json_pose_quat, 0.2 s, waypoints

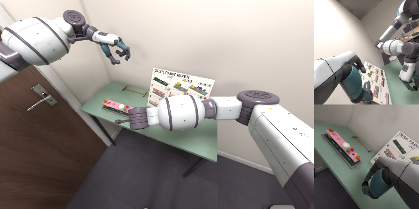R 537 161 72, 0 1 -100, 99 12 0, 4, tips 21 40 153, 24 76 155, 9 54 84. L 711 279 384, 1 -42 -91, -1 91 -42, 20, tips 24 -30 133, 25 -87 135, 9 -54 92. Base. Head 9 48. Camera 191 12 648, 67 11 -74, 16 -99 0
{"right": {"position": [0.537, 0.161, 0.072], "rotation": [0.002, -0.665, -0.747, -0.004], "gripper": 0.004, "thumb": [0.021, 0.040, 0.153], "index": [0.024, 0.076, 0.155], "middle": [0.009, 0.054, 0.084]}, "left": {"position": [0.711, 0.279, 0.384], "rotation": [0.005, -0.006, 0.977, -0.215], "gripper": 0.020, "thumb": [0.024, -0.030, 0.133], "index": [0.025, -0.087, 0.135], "middle": [0.009, -0.054, 0.092]}, "base": [0.000, 0.000, 0.000], "head": [0.158, 0.832]}

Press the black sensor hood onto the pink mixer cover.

{"right": {"position": [0.563, 0.190, 0.106], "rotation": [0.002, -0.665, -0.747, -0.002], "gripper": 0.000, "thumb": [0.023, 0.052, 0.149], "index": [0.025, 0.065, 0.151], "middle": [0.009, 0.054, 0.081]}, "left": {"position": [0.711, 0.279, 0.383], "gripper": 0.021, "thumb": [0.024, -0.029, 0.133], "index": [0.026, -0.087, 0.136], "middle": [0.009, -0.054, 0.093]}, "head": [0.156, 0.833]}
